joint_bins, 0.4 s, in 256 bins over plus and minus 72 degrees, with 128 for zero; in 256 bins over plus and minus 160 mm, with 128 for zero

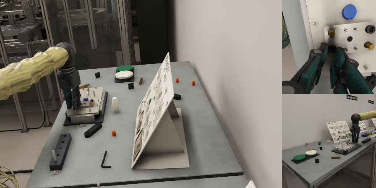R joints 115 78 63 127 -88 -84 9, 552 -392 71, 1 1 -100, 62 -78 0, 17. Torso joints 613. Base. Camera 227 -1653 672, 42 80 -42, 86 -50 -8

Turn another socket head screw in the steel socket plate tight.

124 128 132 126 128 127 86 38 128 128 128 128
